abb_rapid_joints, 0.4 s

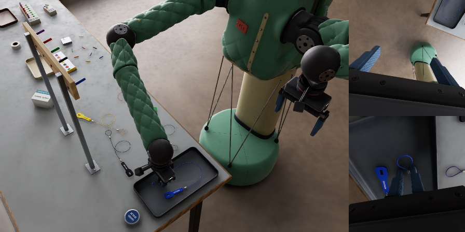R joints 89 9 -104 80 -89 76 -102, 811 162 822, 0 0 -100, -11 -99 0, 17. L joints -1 117 19 123 122 -90 37, 537 449 1231, 0 0 -100, 0 -100 0, 110. Torso joints 626. Camera 1201 650 1967, -44 -47 -77, -73 68 0
T_ROB_R: MoveAbsJ [88.9,8.7,-103.7,79.7,-89.1,76.0,-102.4], vmax, fine, tool0;
T_ROB_R: g_MoveTo 17.0;
T_ROB_L: MoveAbsJ [-1.0,116.6,19.4,122.6,121.5,-89.5,37.4], vmax, fine, tool0;
T_ROB_L: g_MoveTo 110.0;
Set_torso [626.3];

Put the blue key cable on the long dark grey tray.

T_ROB_R: g_MoveTo 33.0;
